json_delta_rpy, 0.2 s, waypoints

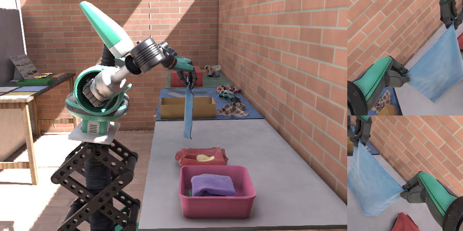R 422 31 307, 26 9 -96, 90 33 28, 0, tips 17 43 125, 22 54 127, 5 49 126, -13 47 122, -28 49 110. L 426 260 304, 25 -10 -96, -90 34 -27, 0, tips 16 -42 125, 23 -54 126, 3 -47 126, -12 -47 121, -28 -49 109. Base. Camera 348 -1544 600, 0 96 -27, 100 0 -2

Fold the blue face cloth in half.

{"right": {"position": {"x": 8.1, "y": 0.6, "z": -22.4}, "rotation": {"roll": -0.2, "pitch": 0.0, "yaw": 0.3}, "thumb": {"thumb_x": 3.3, "thumb_y": 37.8, "thumb_z": -22.3}, "index": {"index_x": -3.8, "index_y": -26.0, "index_z": -12.6}, "middle": {"middle_x": 0.8, "middle_y": -11.7, "middle_z": -7.4}, "ring": {"ring_x": 0.0, "ring_y": 0.5, "ring_z": 0.0}, "little": {"little_x": -0.1, "little_y": -0.1, "little_z": 0.0}}, "left": {"position": {"x": 8.1, "y": 0.6, "z": -21.4}, "rotation": {"roll": -0.3, "pitch": 0.2, "yaw": 0.1}, "grip": 0.01, "thumb": {"thumb_x": 3.6, "thumb_y": -38.6, "thumb_z": -21.5}, "index": {"index_x": -4.1, "index_y": 23.3, "index_z": -10.4}, "middle": {"middle_x": 1.9, "middle_y": 10.7, "middle_z": -6.4}, "little": {"little_x": 0.1, "little_y": 0.0, "little_z": 0.0}}, "base": {"forward": 0.0, "left": -0.1, "turn_left": 0.0}}
